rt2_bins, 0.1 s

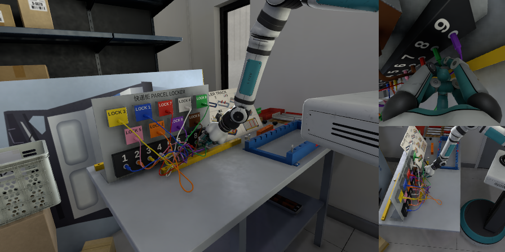R 691 245 53, 59 45 -67, -66 -21 -72, 26, tips 0 17 121, 7 -2 147, -15 -21 74, 13 -15 97, -9 -2 147. Base. Camera -130 504 386, 94 -23 -27, -26 -96 -7

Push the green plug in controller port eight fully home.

0 130 128 130 128 128 128 203 128 128 128 128 128 128 128 128 128 128 128 128 128 128 128 128 128 128
